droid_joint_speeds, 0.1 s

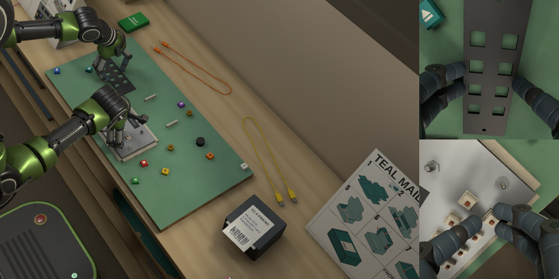R joints -17 -16 99 23 -50 143, 386 -93 52, -2 -1 -100, -71 -71 2, 11, tips 0 -16 145, 12 13 146, -12 13 147. L joints -11 0 82 -11 -42 -163, 512 150 37, 0 0 -100, 100 0 0, 46, tips 0 32 146, 12 -31 147, -12 -31 147. Torso joints 804. Base. Camera -6 -851 1215, 42 42 -80, 80 -60 10

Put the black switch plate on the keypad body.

[-0.02, -0.02, 0.14, -0.05, -0.10, 0.09, 0.86, 0.000, -0.015, -0.004, 0.000, 0.000, 0.000, 0.000, 0.016, -0.003, 0.00, 0.00, -0.01, 0.00, 0.00, 0.00, 0.76, 0.000, -0.014, 0.000, 0.000, -0.036, 0.010, 0.000, -0.027, 0.000, 0.000, 0.000, 0.000, 0.00]
